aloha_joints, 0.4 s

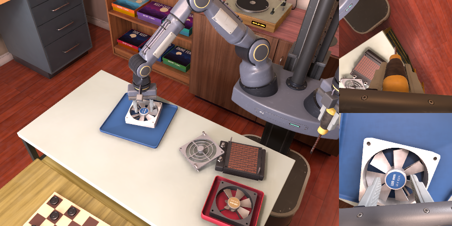R joints 35 32 -3 87 -19 50 -61, 423 -505 41, 0 0 -100, 57 -82 0, 53. L joints -67 19 -54 92 -5 82 155, 401 137 297, 0 0 -100, 64 77 0, 31. Torso joints 500. Base. Camera 1164 60 963, -60 -36 -72, -51 86 0
[-1.178, 0.323, -0.942, 1.612, -0.081, 1.426, 2.710, 0.28, 0.612, 0.562, -0.047, 1.513, -0.334, 0.879, -1.064, 0.48, 0.500, 0.000, 0.000, 0.000]

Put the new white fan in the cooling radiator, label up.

[-1.178, 0.323, -0.942, 1.611, -0.081, 1.427, 2.710, 0.15, 0.618, 0.566, -0.045, 1.517, -0.332, 0.868, -1.067, 0.48, 0.500, 0.000, 0.000, 0.000]
